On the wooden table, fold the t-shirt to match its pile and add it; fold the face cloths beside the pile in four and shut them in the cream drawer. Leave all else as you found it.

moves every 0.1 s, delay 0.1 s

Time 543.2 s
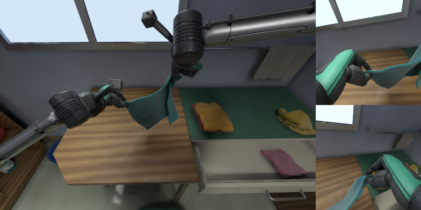C545 R516559341475592529561491579000t510541624i517552626m506545563r490543556l478542551e593505282 L471582332540586532531520407000t515461623i517449624m506455563r490457556l478458551e391575250 E500541

R502506492500486496500e514501491 L492492498498506506500t504467483
R502507492501485496500 L492492498498506506500
R502507492501485496500 L492492498498507506500
R501507491501486497500 L492491498499507506500e491484499
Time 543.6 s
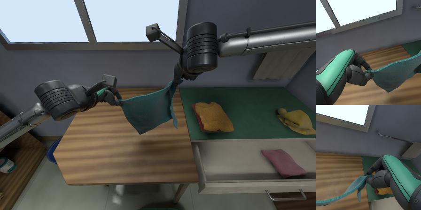C545 R517562338475594525541487590000t510541624i517552626m506545563r490543556l478542551e599506279 L467579330535590527521520404000t515461623i517448624m506455563r490457556l478458551e387569250 E500541

R501507491501486497500 L493491498499506505500e493485500
R501508492500486496500 L494491498498506505500
R500508492500485496500 L493491499498506506500
R500508492501485496500 L493491499499506506500
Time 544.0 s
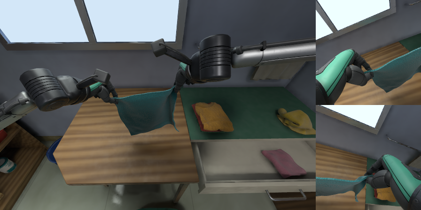C544 R517566334476595520520485597000t510541624i517552626m506545563r490543556l478542551e604509276 L464575330530593522510519402000t515461623i517448624m506455563r490457556l478458551e384563250 E500541

R500509491501486496500 L494491498498506506500
R500508491501486497500 L495490498498506506500
R499506493500488498500e507502493 L496491499499505504500
R500505496500492498500 L497494499499503503500
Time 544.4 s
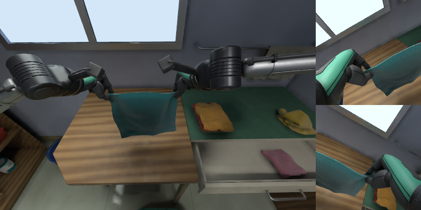C545 R517569331478596517499482598000t510541624i517552626m506545563r490543556l478542551e609512273 L461571329523596517500518402000t515461623i517448624m506455563r490457556l478458551e383560251 E500541

R500502497500496499500 L498497500500502502500
hold
R500500500
R500500500500500500500
